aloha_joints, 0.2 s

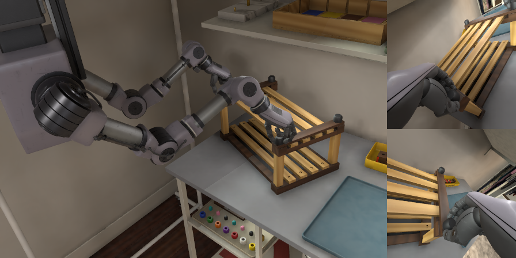R joints 37 -16 76 -35 -83 34, 650 -204 229, 1 0 -100, 84 -54 0, 24, tips 15 27 125, 22 66 126, 5 66 126, -11 40 66, -27 38 59. L joints 38 -5 84 10 -87 -20, 653 192 229, 1 0 -100, -91 42 -1, 25, tips 14 -26 125, 22 -65 125, 5 -66 126, -11 -40 66, -27 -38 59. Torso joints 689. Base. Camera 48 -1013 924, 30 79 -54, 90 -41 -11
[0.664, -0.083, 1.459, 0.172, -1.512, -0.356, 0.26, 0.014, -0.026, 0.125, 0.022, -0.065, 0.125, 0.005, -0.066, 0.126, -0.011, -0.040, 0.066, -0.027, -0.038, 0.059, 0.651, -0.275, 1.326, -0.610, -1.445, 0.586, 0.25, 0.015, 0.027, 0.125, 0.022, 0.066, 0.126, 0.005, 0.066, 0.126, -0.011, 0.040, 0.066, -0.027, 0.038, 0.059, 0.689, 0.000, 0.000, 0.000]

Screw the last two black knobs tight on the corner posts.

[0.665, -0.082, 1.457, 0.176, -1.514, -0.365, 0.10, 0.016, -0.036, 0.122, 0.022, -0.064, 0.124, 0.005, -0.062, 0.124, -0.012, -0.040, 0.065, -0.027, -0.038, 0.059, 0.653, -0.277, 1.321, -0.616, -1.447, 0.596, 0.09, 0.016, 0.039, 0.121, 0.022, 0.059, 0.123, 0.005, 0.061, 0.123, -0.011, 0.040, 0.064, -0.027, 0.038, 0.058, 0.689, 0.000, 0.000, 0.000]
